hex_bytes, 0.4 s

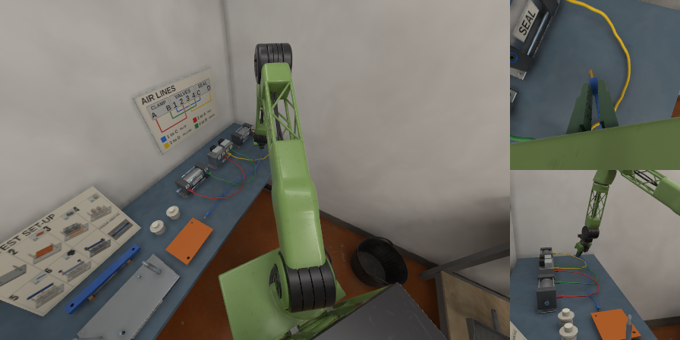R 49 808 1009, 3 80 59, 100 -7 4, 12. Base. Head -23 47. Camera 877, 0 73 69, 100 0 0

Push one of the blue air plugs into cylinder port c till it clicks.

8BF6B380BA1984B4C8FFF800800800800800
